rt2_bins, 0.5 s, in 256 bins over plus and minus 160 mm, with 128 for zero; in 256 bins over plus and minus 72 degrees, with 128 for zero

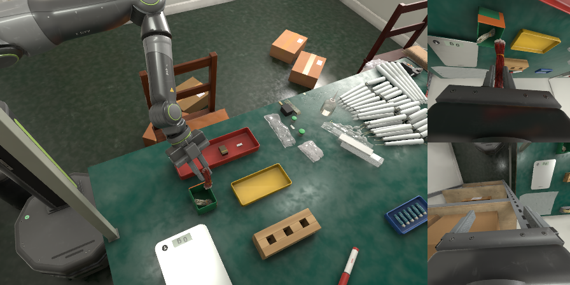R 596 91 579, 0 0 -100, 0 100 0, 110. L 374 592 167, 58 27 -77, -24 96 15, 17. Camera 705 447 857, -50 26 -83, 42 91 3

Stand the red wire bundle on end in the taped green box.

0 128 128 128 128 128 128 0 124 117 128 116 124 136 255
